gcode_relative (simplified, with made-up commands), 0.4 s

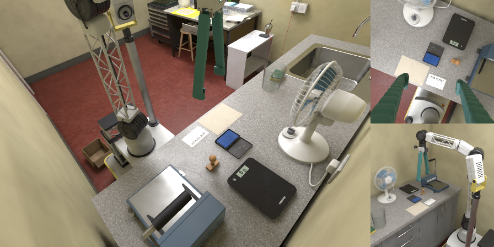R 546 198 320, 0 -3 -100, 28 -96 3, 159. Camera 996 -294 781, -56 42 -72, 68 73 -9

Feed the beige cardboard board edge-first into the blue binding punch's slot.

G91 G1 X-19.9 Y60.7 Z-67.3 A-0.1 B-0.2 C8.0 S149.3
